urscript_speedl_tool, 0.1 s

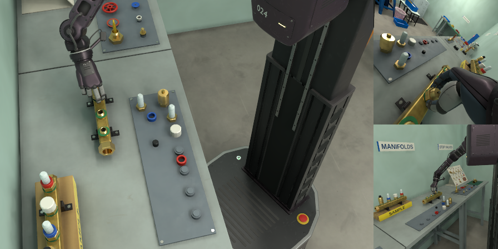R -261 1042 885, 0 100 0, 40 0 -92, 24, tips 12 20 104, 20 56 105, 6 58 105, -8 34 54, -18 33 48. Base. Camera 1123, 0 80 60, 100 0 0

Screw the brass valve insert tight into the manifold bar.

speedl(in_tool([0.008, 0.001, -0.001, 0.01, 0.01, 1.91]), a=5)
rq_move(226)
set_thumb([0.000, 0.000, 0.000])
set_index([0.000, 0.000, 0.000])
set_middle([0.000, 0.000, 0.000])
set_ring([0.000, 0.000, 0.000])
set_little([0.003, 0.001, -0.013])
set_base([0.000, 0.000, 0.00])
